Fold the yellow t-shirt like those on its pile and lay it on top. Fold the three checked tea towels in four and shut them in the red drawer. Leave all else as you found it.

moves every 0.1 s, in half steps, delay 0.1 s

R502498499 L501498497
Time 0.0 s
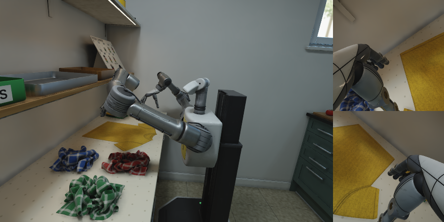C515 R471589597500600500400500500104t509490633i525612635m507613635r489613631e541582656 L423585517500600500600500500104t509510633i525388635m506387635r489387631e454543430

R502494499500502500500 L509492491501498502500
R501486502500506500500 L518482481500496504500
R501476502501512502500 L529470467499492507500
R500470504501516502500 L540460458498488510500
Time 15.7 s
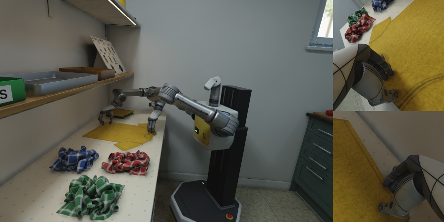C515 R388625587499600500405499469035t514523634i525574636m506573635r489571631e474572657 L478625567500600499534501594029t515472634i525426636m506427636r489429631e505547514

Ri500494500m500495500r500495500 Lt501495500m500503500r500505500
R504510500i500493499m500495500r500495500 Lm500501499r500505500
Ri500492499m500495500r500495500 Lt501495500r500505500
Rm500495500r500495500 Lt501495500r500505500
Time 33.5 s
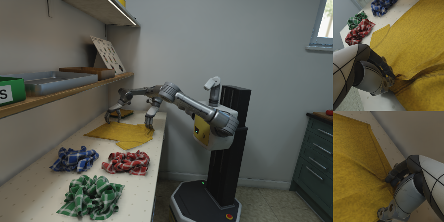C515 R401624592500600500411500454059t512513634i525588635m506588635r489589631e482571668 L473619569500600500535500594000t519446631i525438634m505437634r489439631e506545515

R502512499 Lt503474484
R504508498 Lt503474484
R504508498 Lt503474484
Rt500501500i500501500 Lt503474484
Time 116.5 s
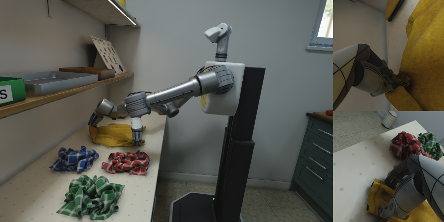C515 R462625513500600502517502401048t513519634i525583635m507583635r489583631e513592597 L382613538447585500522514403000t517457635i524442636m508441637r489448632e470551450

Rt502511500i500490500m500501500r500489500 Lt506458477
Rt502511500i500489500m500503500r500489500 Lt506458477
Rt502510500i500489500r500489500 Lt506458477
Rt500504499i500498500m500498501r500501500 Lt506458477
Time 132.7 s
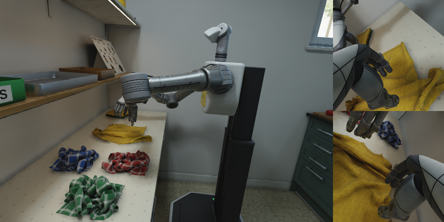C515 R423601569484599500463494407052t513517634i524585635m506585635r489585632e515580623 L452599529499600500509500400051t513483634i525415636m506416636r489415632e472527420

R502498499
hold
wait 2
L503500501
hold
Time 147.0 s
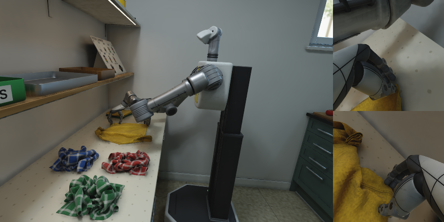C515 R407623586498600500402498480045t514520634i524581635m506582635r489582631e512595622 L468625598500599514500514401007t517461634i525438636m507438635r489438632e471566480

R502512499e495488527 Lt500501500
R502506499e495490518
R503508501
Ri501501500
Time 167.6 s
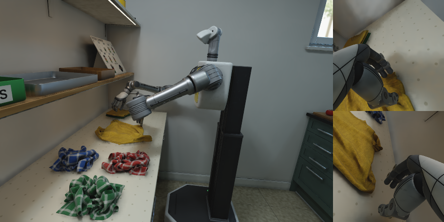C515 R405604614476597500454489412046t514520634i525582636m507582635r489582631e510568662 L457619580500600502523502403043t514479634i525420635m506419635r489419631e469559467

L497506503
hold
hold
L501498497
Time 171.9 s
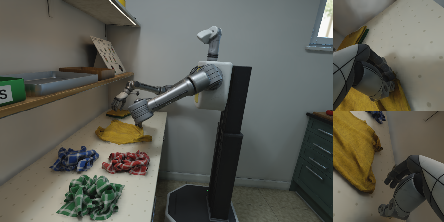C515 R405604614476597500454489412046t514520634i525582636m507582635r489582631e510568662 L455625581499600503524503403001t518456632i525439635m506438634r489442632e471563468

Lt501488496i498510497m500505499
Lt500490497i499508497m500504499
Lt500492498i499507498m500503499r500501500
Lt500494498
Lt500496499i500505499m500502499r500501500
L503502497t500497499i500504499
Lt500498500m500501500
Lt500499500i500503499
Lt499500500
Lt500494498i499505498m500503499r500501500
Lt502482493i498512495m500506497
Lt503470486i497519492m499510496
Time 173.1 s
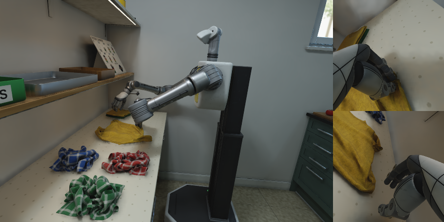C515 R406604614476597500454489412046t514520634i525582636m507582635r489582631e510568662 L455625581499600503524503403002t517458633i525440635m507439635r489444631e471563468

Lt504466482i496521490m499511495
Lt504466482
Lt504466482i492519491m500512494r500501500
Lt504466482m500513494r500502500
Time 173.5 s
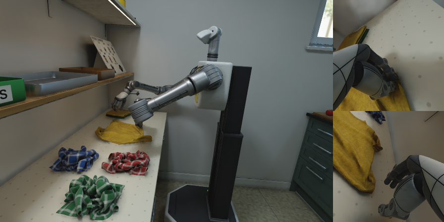C515 R406604614476597500454489412046t514520634i525582636m507582635r489582631e510568662 L455625581499600503524503403000t517457633i528442635m506439635r489445631e471563468

Lt504466482i493520491
Lt504465482
Lt504465482m499513494
Lt504467482i497523489r500501500
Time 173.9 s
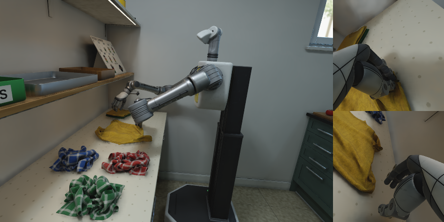C515 R406604614476597500454489412046t514520634i525582636m507582635r489582631e510568662 L455625581499600503524503403000t518455633i523440636m507440635r489446632e471563468

Lt504467482m499512494r500501500
L502498499t504467482
L504492500t504467482i497524489
L505486502500502500500t504467482
L508476507503504501500t504467482
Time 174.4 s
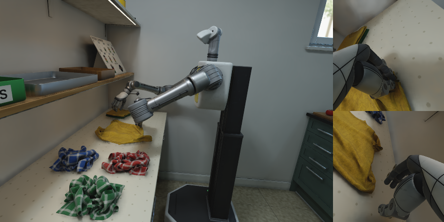C515 R405604614476597500454489412046t514520634i525582636m507582635r489582631e510568662 L455625581500600502524502403000t518454633i524440636m507441635r489447632e470563468

L510468508503506501500t504467482m499513494r500501500
L513468509503506501500t504468483
L517472512503508501500t504469483i495523489m498513494r500501500
L518482516501510502500t504469483
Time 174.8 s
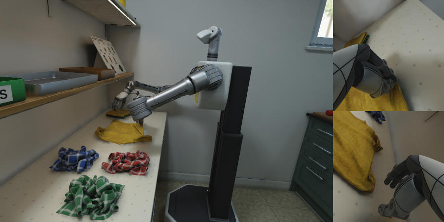C515 R406604614476597500454489412046t514520634i525582636m507582635r489582631e510568662 L457619583499600504520504402000t518452632i526441636m508440636r489448632e469560469

L519492518500510500500t504469483
L523498522499512498500t503470483i495525488r500501500
L527496525500514500500t503471484m500512494
L529496526501514502500t503471484
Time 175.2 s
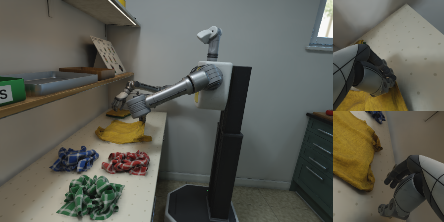C515 R405604614476597500454489412046t514520634i525582636m507582635r489582631e510568662 L461617588500600505512505401000t519449631i526440637m505442635r489448632e467558473

L532498527500514500500t503472484
L529498526500514500500t503472483i494527487
L528498522500514500500t503472483
L525504517500514500500t503471483
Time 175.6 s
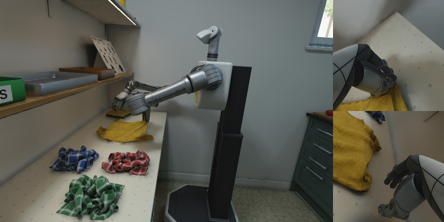C515 R405604614476597500454489412046t514520634i525582636m507582635r489582631e510568662 L467617594500600505501505400000t519448632i526440637m505443635r489449632e466557479

L521510512500514500500t503474485m501511494
L518518510498514501500t503474485
L516522506498512501500t503474485
L512520503499508498500t503474485
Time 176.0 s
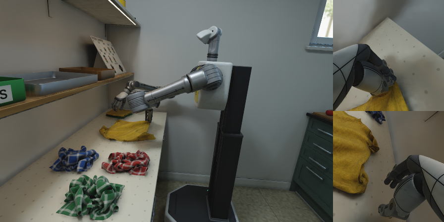C515 R405604614476597500454489412046t514520634i525582636m507582635r489582631e510568662 L471619597500600504490504401000t519446631i525441636m505444635r489449632e465556484

L507512501499506498500t503474485
L504504500t503474485
L504500498t503474485
Lt503474485
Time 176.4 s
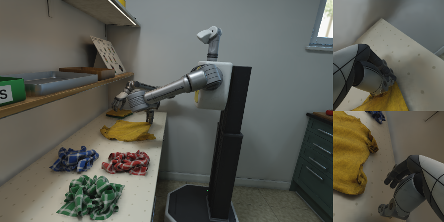C515 R405604614476597500454489412046t514520634i525582636m507582635r489582631e510568662 L473623598501600503486503401000t519446631i525441636m506444635r489449632e465556486

Lt503474485
Rt500498500i500502500m500502500r500502500 Lt503474485
R505502496499496498500t499496500i500504500m500504500r500505500 Lt503474485
R508506494498492496500i500504500r500504500 Lt503474485m500512494
R509512491499488494500 Lt503474485
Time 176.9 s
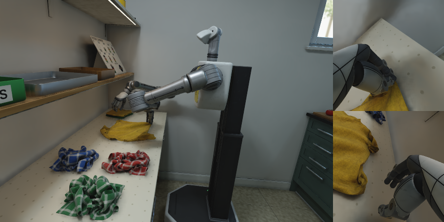C515 R406604614477597500455489412049t513518634i525583636m507584635r489584631e510568662 L473623598501600503486503401000t519446631i525441637m506443635r489449632e465556486

R510516489499486492500 Lt503474485
R511518486499484492500t500499500 Lt503474484
R511520486499484492500 Lt503474484
R511524486498482490500 Lt503474484
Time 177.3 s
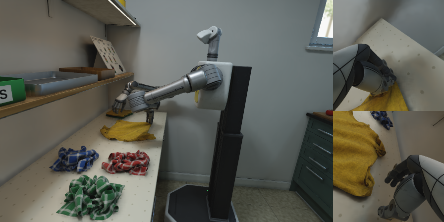C515 R408608612482598496464490407053t513516634i525586636m507586635r489586631e507567661 L473623598501600503486503401000t519446631i525441637m506444636r489449632e465556486

R510526484498482490500 Lt503474485
R508528483499484489500 Lt503474485
R506530484501486488500 Lt503474485
R504528485501490488500 Lt503474484
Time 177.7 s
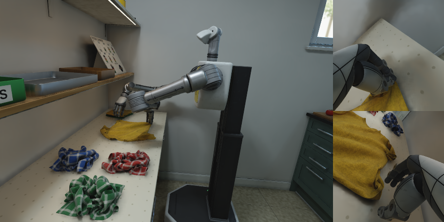C515 R410614609490599493475491404054t513516634i525586636m507586635r489586631e503566657 L473623598501600503486503401000t519446631i525441637m506444636r489449632e465556486

R503524488500492491500 Lt503474484
R504520489501492493500 Lt503474484
R504512494500496496500 Lt503474485
R502504495 Lt503474485
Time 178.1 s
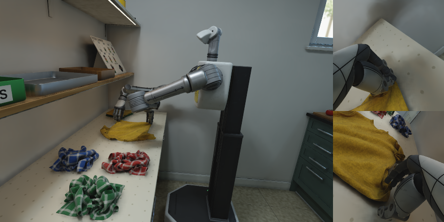C515 R411620607498600493482493402054t513516634i525586636m507586635r489586631e499566651 L473623598501600503486503401000t519446631i525441637m506444636r489449632e465556486

Lt503474485
Lt503474484
Lt503474484
R504500498 Lt503474484
R504508498 Lt503474485
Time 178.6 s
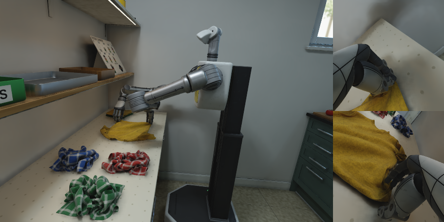C515 R411621606499600493482493402054t513516634i525586636m507586635r489586631e498566651 L473623598501600503486503401000t519446631i525441637m506444636r489449632e465556486

R503514497 Lt503474485
R501516497 Lt503474485
R501512497 Lt503474484
R503508497 Lt503474484
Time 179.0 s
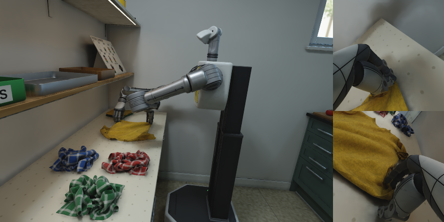C515 R411624606499600493482493402054t513516634i525586636m507586635r489586631e498567650 L473623598501600503486503401000t519446631i525441637m506444636r489449632e465556486

R503506497 Lt503474484
Lt503474485
R504504498m500501500 Lt503474485
R504502498 Lt503474485
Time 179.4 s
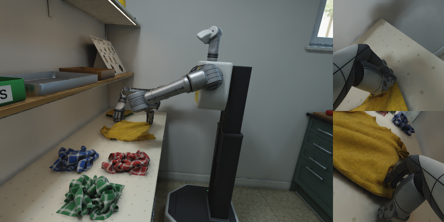C515 R410625606498600493482493402054t513515634i525586636m507586635r489586631e498567649 L473623598501600503486503401000t519446631i525441637m506444636r489449632e465556486

Lt503474484
Lt503474484
Lt503474484
Rm500500501 Lt503474485
Lt503474485
Rt500502500i500498500m500498500r500498500 Lt503474485
Rt501505500i500494500m500495500r500495500 Lt503474484
Rt501509500i500491500m500492500r500491500 Lt503474484
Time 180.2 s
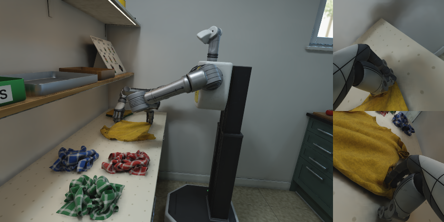C515 R410625606498600493482493402054t513515634i525586636m507586636r489586631e498567649 L473623598501600503486503401000t519446631i525441637m506444636r489449632e465556486

Rt502512500i500489500m500490500r500490500 Lt503474484
Rt502512500i500489500m500489500r500489500 Lt503474485
Rt502512500i500489500m500489500r500489500 Lt503474485
Rt502512500i500489500m500489500r500489500 Lt503474485
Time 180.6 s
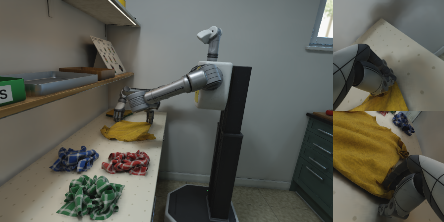C515 R411625606498600493482493402037t514522634i525574636m507575636r489575631e498567649 L473623598501600503486503401000t519446631i525441637m506444636r489449632e465556486

Rt502513500i500494500m500494500r500495500 Lt503474484
Rt502514499i500494499m500494499r500495500 Lt503474484
R503502497t501512497i499492498m500495498r500494500 Lt503474484
Rt503525491i498483495m499490497r500491500 Lt503474485
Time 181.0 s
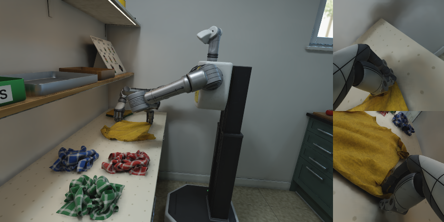C515 R411625606498600493482493402017t515531635i525564636m507565636r489565631e498567649 L473623598501600503486503401000t519446631i525441637m506444636r489449632e465556486

Rt503531486i497480492m499488496r500493500 Lt503474485
Rt502522490i498486494m500492497 Lt503474485
R504500498t501518493i497488495r500497500 Lt503474484
Rt501514495i496490496m500494498r500497500 Lt503474484
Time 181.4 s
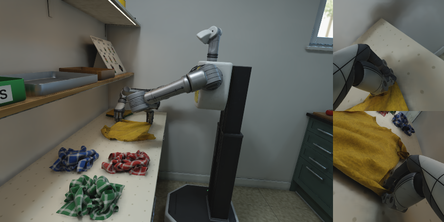C515 R411625606499600493482493402000t518544632i526556634m506558634r489556631e498568649 L473623598501600503486503401000t519446631i525441637m506444636r489449632e465556486

R501502497t500510497i497492497m499495498 Lt503474484
Rt500506499i498493498m499495499r500498500 Lt503474485
R501502497t500503499i499495498m500497499 Lt503474485
Rt499501500i499496499r500498500 Lt503474485
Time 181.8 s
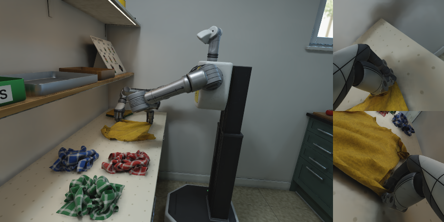C515 R411625606499600493482492402000t517543633i525556635m506558635r489553632e498568649 L473623598501600503486503401000t519446631i525441637m506444636r489449632e465556486

Rt499500500m500498499 Lt503474484
Rt499499501i500498500m500498500 Lt503474484
Lt503474484
Rt500499500i500499500m500499500 Lt503474485
Rm500499500 Lt503474485
Rt500499500 Lt503474485
Lt503474484
Lt503474484
Lt503474484
Lt503474485
Rt500503499i500498499m500498499 Lt503474485
Rt501515495i498491497m500495498 Lt503474485
Rt503528488i496484493m499491496 Lt503474484
Rt504535483i495480490m499489494 Lt503474484
